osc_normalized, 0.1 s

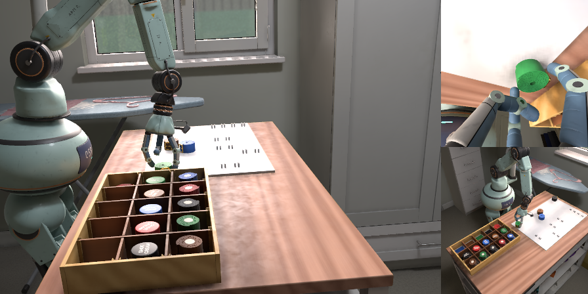R 317 -76 39, -20 -21 -96, -2 -98 22, 56, tips 0 28 103, 60 35 147, -8 5 147. Base. Camera 441 -1333 475, 6 95 -30, 100 -8 -4

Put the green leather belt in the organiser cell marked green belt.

[0.000, 0.000, 0.000, 0.000, 0.000, 0.000, 0.23, 0.000, 0.000, 0.000, -0.022, -0.012, 0.000, 0.004, -0.007, 0.005, 0.000, 0.000, 0.000]
